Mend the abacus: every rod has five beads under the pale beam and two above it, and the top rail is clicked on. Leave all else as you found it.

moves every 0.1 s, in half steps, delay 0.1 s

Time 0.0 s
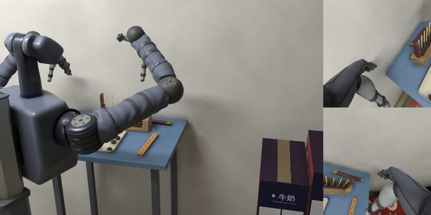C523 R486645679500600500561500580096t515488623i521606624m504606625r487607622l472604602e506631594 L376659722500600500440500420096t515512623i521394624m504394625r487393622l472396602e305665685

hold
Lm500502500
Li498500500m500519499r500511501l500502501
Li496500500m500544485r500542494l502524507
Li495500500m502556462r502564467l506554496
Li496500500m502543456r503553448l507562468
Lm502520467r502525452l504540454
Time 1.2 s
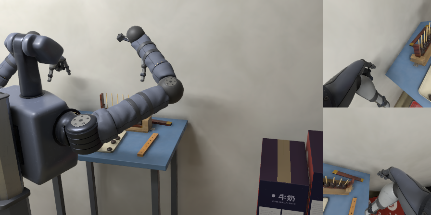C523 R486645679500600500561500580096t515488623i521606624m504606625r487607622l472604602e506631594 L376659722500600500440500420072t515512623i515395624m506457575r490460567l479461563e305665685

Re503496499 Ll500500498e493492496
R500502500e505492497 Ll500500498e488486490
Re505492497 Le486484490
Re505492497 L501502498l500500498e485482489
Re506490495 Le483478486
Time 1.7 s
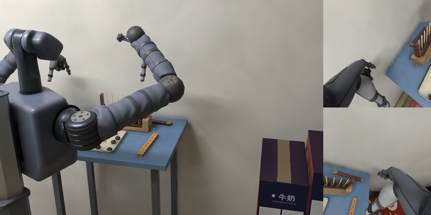C523 R486646679500600500560500580096t515488623i521606624m504606625r487607622l472604602e507629593 L376659722500600500440500420072t515512623i515395624m506457574r490460566l478461561e303662684

Re508486496 Le482474484
Re508484496 Le480472483
Re506484494 Le478468483
Re506484495 Le482468484
Re506482495 Le483466482
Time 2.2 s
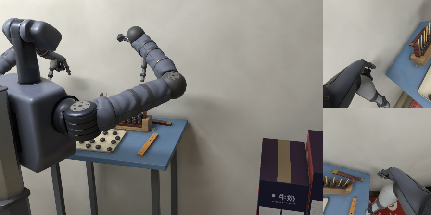C523 R486646679500600500560500580096t515488623i521606624m504606625r487607622l472604602e508626592 L376660722500600500440500420072t515512623i515395624m506457574r490460566l478461560e298655680

Re506480494 Le483464482
Re506480494 Le484466483
Re506480495 Le488470484
Re506478495 Le490470484
Re504478495 Le490472484
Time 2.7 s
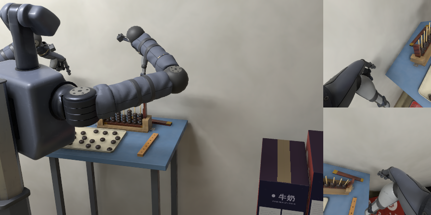C523 R486645679500600500561500580096t515488623i521606624m504606625r487607622l472604602e510619591 L376659722500600500439500420072t515512623i515395624m506457574r490460566l478461560e294644675

Re504478495 Le492474485
Re504480495 L500500500e496478486
Re504480495 Le495480488
Re501482496 Le497482489
Re501484496 Le497484489
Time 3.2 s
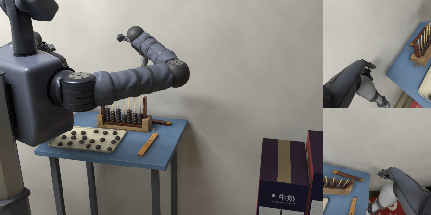C523 R486646678500600500561500580096t515488623i521606624m504606625r487607622l472604602e511614590 L376660722500600500439500420072t515512623i515395624m506457574r490460566l478461560e292639672

R498498499e501484496 L500498500e499484491
Re501486496 Le498486493
Re501490498 Le498488493
hold
Re501492498 Le499494496
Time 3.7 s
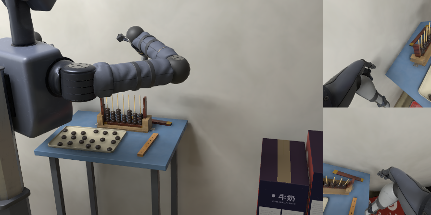C523 R486646678500600500561500580096t515488623i521606624m504606625r487607622l472604602e511611589 L376659722500600500439500420072t515512623i515395624m506457574r490460566l478461560e292635669

R502498501 L500498500
hold
hold
hold
hold
B500500508
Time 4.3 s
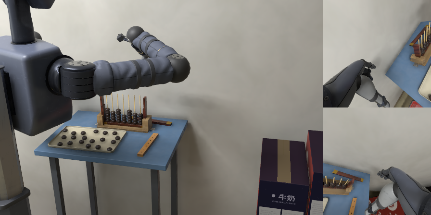C523 R486645679500600500561500580096t515488623i521606624m504606625r487607622l472604602e511610589 L376659722500600500439500420072t515512623i515395624m506457574r490460566l478461560e292634669

B499500523
R497498501 L496500499 B498500541
R493498502 L494500500 B497500555
L494500500 B497500564
L496500501 B497500567
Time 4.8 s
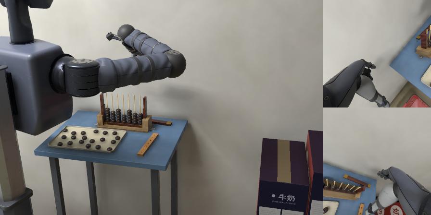C523 R470645691500600500550500587096t515488623i521606624m504606625r487607622l472604602e508610602 L356659719500600500450500413072t515512623i515395624m506457574r490460566l478461560e281634658

B497500564
B497500557
B498500545
B498500529
B499500512
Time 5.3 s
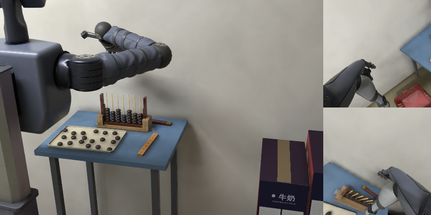C523 R442645705500600500530500595096t515488623i521606624m504606625r487607622l472604602e497610627 L324659708500600500470500405072t515512623i515395624m506457574r490460566l478461560e263634631

R505500497 L506498500
R507500498
hold
hold
hold
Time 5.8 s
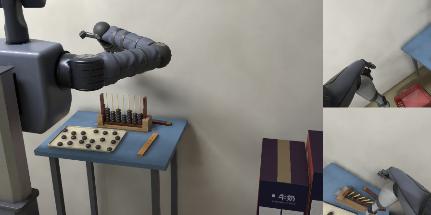C523 R441645705500600500529500596096t515488623i521606624m504606625r487607622l472604602e496609629 L323659708500600500471500404072t515512623i515395624m506457574r490460566l478461560e262634629

R524504482500496500500t500504501i500496501m500496500r500496500l500497502 L528512492500506500500t500496501i500509501
R555512463500494500500t500512501i500488501m500488500r500488500l500491505 L561524485500512500500t500488501i500517499
R579516449500492500500t500511501i500488501m500488500r500488500 L588532479500516500500t500489501i500516497
R587518441500488500500t500513500i500488500m500488500r500488500l501491504 L599534476500518500500t500488499i500514488
R588518439499488502500t500511500i500489500m500488500r500488500l501491503 L599538476500520500500t500490494i501512484
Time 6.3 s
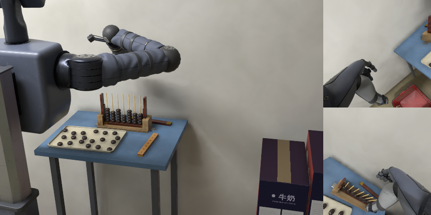C523 R453648697500600500524500597080t515499624i521594626m504595625r488595622l472596607e504611620 L336665705500600500462500408052t515501624i515412622m506457574r490460566l478461560e266639633

R585516441499488502500t500512500i500489500m500488500r500488500l501491502 L597540478500520500500t500488487i501511487
R585518441498490499500t500514500i500489500m500488500r500488500l500488501 L595540477500518500500t500488484i501510494
R585518441498490499500t500512500i500489500m500488500r500488500l500487500 L597540478501518498500t501489487i501509498
R587518441500488500500t500510500i500489500m500489500r500489500l500489500 L599540476501520498500t501488493i500505500
R589516442500488500500t500502500i500497500m500499500r500494500l500495500 L599538476500520500500t501490498i500504500
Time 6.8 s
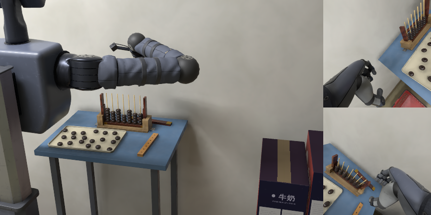C523 R477653681500600500514500599045t515517624i521577626m504577625r488577622l473579609e519612593 L363676699500600500446500416025t516483608i517430608m506457574r490460566l478461560e281653642

R588518439500490500500t501516497i500491498m500496499r500497500l500497500 L597538478500518500500t500496499i501506498m500500499r500500499
R585518441500490500500t500503500i500498500m500498500r500499500 L597540478500518500500t500502500i500502500m500500501
R585518441500488500500t501511498i500492499m500494499 L597540478501520498500t500501500
R584516444500488500500t499495501i500502501m500498500 L597538478501520498500t500499499i500501500m500500501
R571514453500492500500 L597538478500518500500t501490497i502509496m500500498r500500498l501499498
